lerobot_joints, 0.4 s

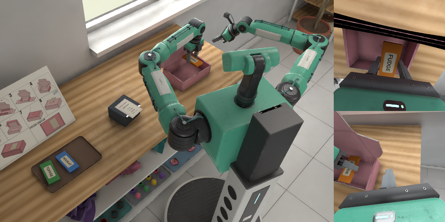R joints 102 62 -101 101 95 -45 0, 689 -294 157, 54 43 -72, 62 -79 0, 0. L joints 94 -3 -88 64 92 -92 85, 637 -123 113, 1 0 -100, 32 -95 0, 49. Torso joints 539. Base. Camera -606 701 1293, 59 -33 -74, -43 -90 5
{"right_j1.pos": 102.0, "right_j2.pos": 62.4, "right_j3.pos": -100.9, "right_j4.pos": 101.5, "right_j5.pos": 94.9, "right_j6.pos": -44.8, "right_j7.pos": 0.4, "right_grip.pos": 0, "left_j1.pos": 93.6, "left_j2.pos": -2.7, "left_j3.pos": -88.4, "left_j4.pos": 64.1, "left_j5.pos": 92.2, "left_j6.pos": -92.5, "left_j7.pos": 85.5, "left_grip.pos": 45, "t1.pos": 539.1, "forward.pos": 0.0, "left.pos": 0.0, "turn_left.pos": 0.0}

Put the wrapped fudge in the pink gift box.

{"right_j1.pos": 102.4, "right_j2.pos": 62.3, "right_j3.pos": -102.3, "right_j4.pos": 101.5, "right_j5.pos": 94.9, "right_j6.pos": -43.8, "right_j7.pos": 0.4, "right_grip.pos": 0, "left_j1.pos": 89.9, "left_j2.pos": -3.2, "left_j3.pos": -90.1, "left_j4.pos": 63.0, "left_j5.pos": 89.5, "left_j6.pos": -89.6, "left_j7.pos": 84.7, "left_grip.pos": 36, "t1.pos": 544.5, "forward.pos": 0.0, "left.pos": 0.0, "turn_left.pos": 0.0}
